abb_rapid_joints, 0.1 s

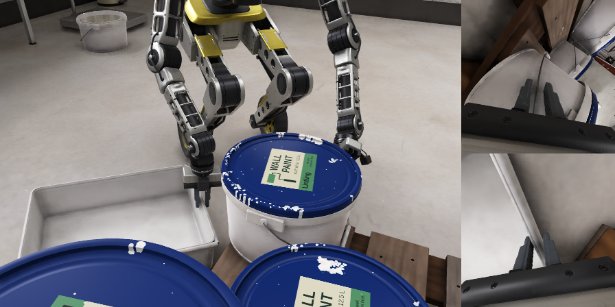R joints 12 17 -31 51 23 -56 26, 351 -258 108, 1 -3 -100, 19 98 -3, 18. L joints 29 12 -59 34 5 23 -36, 550 76 241, 73 -57 -37, 52 12 85, 22. Torso joints 17. Camera 1277 -509 902, -79 29 -54, 34 94 1
T_ROB_R: MoveAbsJ [11.9,16.8,-30.6,51.2,22.7,-56.0,26.1], vmax, fine, tool0;
T_ROB_R: g_MoveTo 18.2;
T_ROB_L: MoveAbsJ [29.0,11.9,-59.1,34.4,5.1,22.8,-36.2], vmax, fine, tool0;
T_ROB_L: g_MoveTo 21.8;
Set_torso [17.1];

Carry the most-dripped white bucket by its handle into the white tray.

T_ROB_R: MoveAbsJ [11.3,16.7,-29.9,51.9,24.3,-55.9,25.8], vmax, fine, tool0;
T_ROB_R: g_MoveTo 49.2;
T_ROB_L: MoveAbsJ [28.8,12.1,-57.4,35.2,4.6,23.0,-39.4], vmax, fine, tool0;
